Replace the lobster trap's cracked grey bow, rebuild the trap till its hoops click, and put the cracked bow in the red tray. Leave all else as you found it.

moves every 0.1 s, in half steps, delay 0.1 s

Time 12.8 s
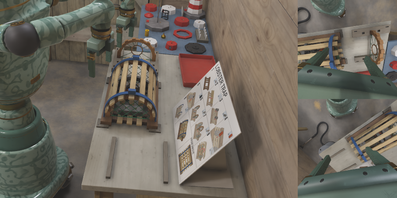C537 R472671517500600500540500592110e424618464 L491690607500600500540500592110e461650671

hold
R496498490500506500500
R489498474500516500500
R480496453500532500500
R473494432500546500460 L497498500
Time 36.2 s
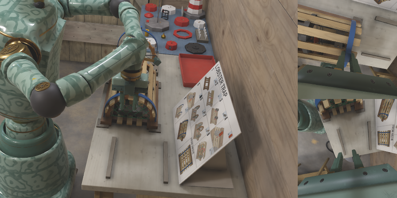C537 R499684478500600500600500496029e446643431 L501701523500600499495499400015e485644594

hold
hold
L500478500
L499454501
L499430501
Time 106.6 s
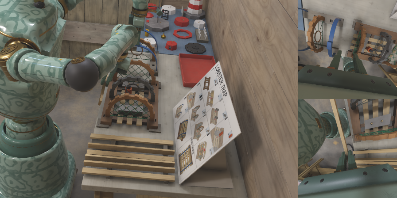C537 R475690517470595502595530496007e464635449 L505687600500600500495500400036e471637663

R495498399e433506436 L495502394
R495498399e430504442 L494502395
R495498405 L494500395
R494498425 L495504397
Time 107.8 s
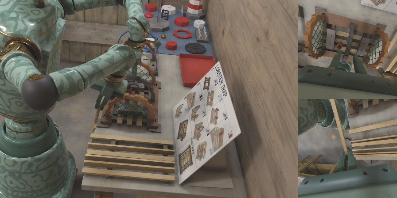C537 R474690484470595501595530496007e441637430 L503700555500600499495499400036e488644627

hold
L499512501
L499526501
L499536501
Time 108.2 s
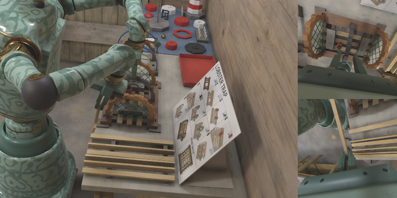C537 R474690484470595501595530496007e441637430 L503701555500600499495499400036e488644627

L500536500501500499500
L499532501
L499526501
L499516501
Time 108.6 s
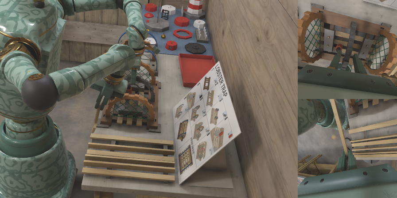C537 R474690484470595501595530496007e441637430 L503708556500600500495500400036e488648627

hold
hold
L499498499500500500464
hold
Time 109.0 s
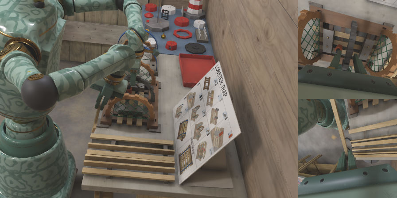C537 R474690484470595501595530496007e441637430 L503710556500600500495500400036e489650627

hold
hold
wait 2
L499476501
L499452501
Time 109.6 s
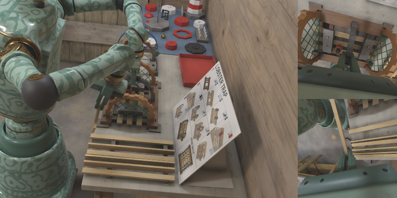C537 R474690484470595501595530496007e441637430 L503710556500600500495500400014e489650626

L500426500
L500410500
L500394500
L500390500
